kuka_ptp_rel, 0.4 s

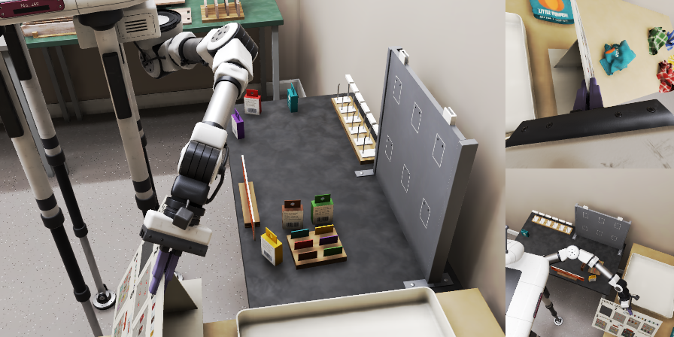R joints 60 114 114 65 38 38 -17, 129 -751 1068, -50 -51 -70, -85 14 50, 3. Torso joints 652. Base. Camera 173 -1351 1769, 17 76 -62, 97 -26 -5

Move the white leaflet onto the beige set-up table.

PTP_REL {A1 0.88, A2 -1.27, A3 0.17, A4 -0.21, A5 3.32, A6 -0.66, A7 -2.36}
GRIP(0.0)
